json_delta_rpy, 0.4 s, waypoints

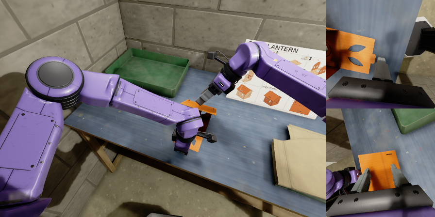R 561 -97 180, 0 50 -87, 89 -39 -23, 58. L 407 -41 20, 1 -3 -100, -96 29 -2, 0. Base. Camera 128 9 593, 65 8 -75, 12 -99 0

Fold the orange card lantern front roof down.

{"right": {"position": {"x": -0.3, "y": 8.6, "z": -20.6}, "rotation": {"roll": -1.7, "pitch": -3.6, "yaw": 3.9}, "grip": 0.59}, "left": {"position": {"x": -0.7, "y": -0.6, "z": -11.1}, "rotation": {"roll": 1.9, "pitch": 0.8, "yaw": -3.0}}}
